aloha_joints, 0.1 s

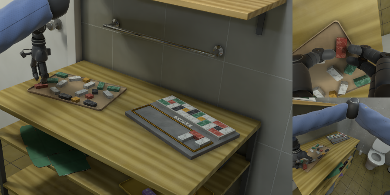R joints 110 3 -113 83 -71 22 100, 802 145 37, 0 1 -100, 34 94 1, 26, tips 0 -25 159, 15 23 160, -15 23 160. Torso joints 540. Base. Camera -149 -1284 793, 69 57 -44, 66 -75 5
[1.922, 0.054, -1.965, 1.452, -1.233, 0.388, 1.743, 0.17, 0.000, -0.025, 0.159, 0.015, 0.023, 0.160, -0.015, 0.023, 0.160, 0.540, 0.000, 0.000, 0.000]

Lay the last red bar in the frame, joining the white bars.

[1.920, 0.055, -1.965, 1.453, -1.232, 0.385, 1.745, 0.17, 0.000, -0.025, 0.159, 0.015, 0.023, 0.160, -0.015, 0.023, 0.160, 0.540, 0.000, 0.000, 0.000]
